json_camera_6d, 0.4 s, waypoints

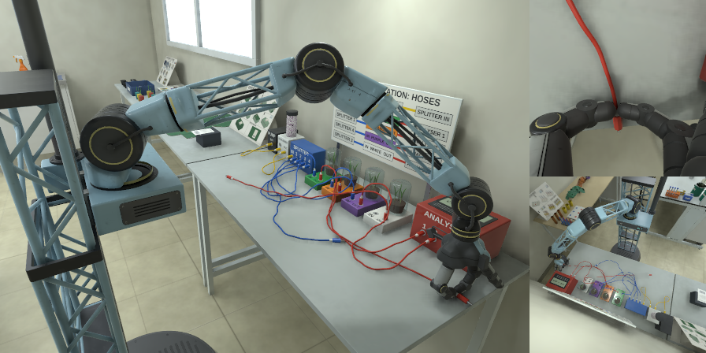R 500 306 878, 8 92 37, 93 -20 31, 1, tips 0 -15 158, 30 123 159, 0 10 160, -30 119 162. Base. Camera 659, 0 -90 -43
{"arm": {"position": [0.500, 0.306, 0.878], "rotation": [-0.363, -0.323, 0.874, 0.929, -0.203, 0.311], "gripper": 0.001, "thumb": [0.000, -0.015, 0.158], "index": [0.030, 0.123, 0.159], "middle": [0.000, 0.010, 0.160], "ring": [-0.030, 0.119, 0.162]}, "base": [0.000, 0.000, 0.000]}

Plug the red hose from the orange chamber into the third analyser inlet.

{"arm": {"position": [0.500, 0.294, 0.872], "rotation": [-0.354, -0.325, 0.877, 0.932, -0.200, 0.302], "gripper": 0.000, "thumb": [0.000, -0.013, 0.156], "index": [0.030, 0.116, 0.164], "middle": [0.000, 0.003, 0.157], "ring": [-0.030, 0.120, 0.161]}, "base": [0.000, 0.000, 0.001]}
